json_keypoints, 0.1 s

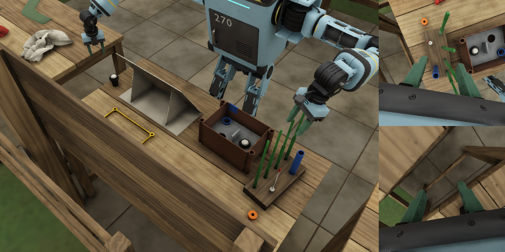R 394 -665 125, -1 -1 -100, -87 49 0, 57. L 427 484 387, 25 -16 -96, -53 -85 0, 53. Base. Camera 1188 654 1195, -50 -41 -76, -64 77 0
{"right": {"points": [394.8, -663.8, 244.8, 427.7, -684.3, 124.9, 360.4, -646.2, 124.8]}, "left": {"points": [397.4, 503.0, 501.2, 408.1, 453.6, 386.5, 446.7, 515.1, 386.6]}, "base": [0.0, 0.0, 0.000]}

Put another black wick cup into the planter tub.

{"right": {"points": [395.1, -663.3, 245.3, 428.0, -683.9, 125.3, 360.7, -645.7, 125.3]}, "left": {"points": [397.8, 503.8, 500.7, 408.4, 454.3, 386.0, 447.0, 515.8, 386.0]}, "base": [8.7, 33.6, 0.000]}
